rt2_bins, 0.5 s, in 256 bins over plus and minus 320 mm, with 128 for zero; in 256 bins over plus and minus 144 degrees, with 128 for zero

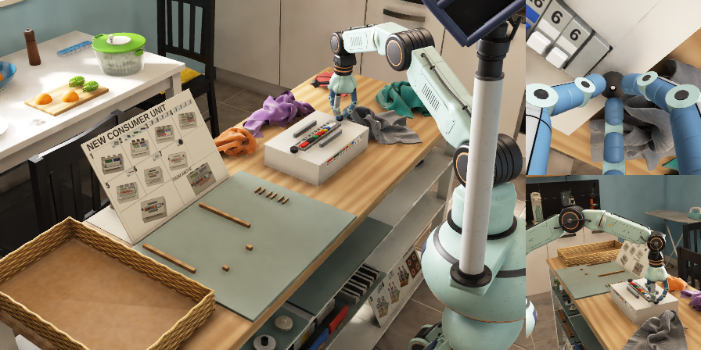R 566 -335 106, 0 0 -100, 20 -98 0, 16, tips 0 -17 147, 14 8 147, -13 8 146. Base. Camera -331 1342 1074, 49 -68 -54, -81 -59 0

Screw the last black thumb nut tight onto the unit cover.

0 128 128 128 128 128 71 225 128 128 128 128 128 128 127 128 128 128 128 128
